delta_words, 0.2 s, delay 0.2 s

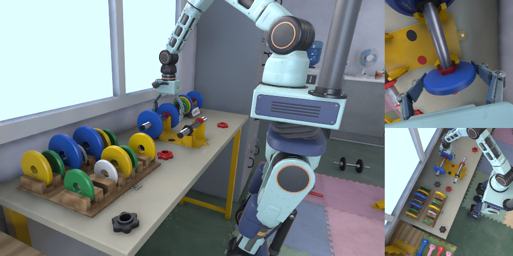R -100 322 1113, 1 100 1, -92 0 40, 123. Base. Camera 377, 2 31 95, 100 -5 0

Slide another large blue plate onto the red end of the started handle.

R near 2 tipaway 0 open 14 B500500500
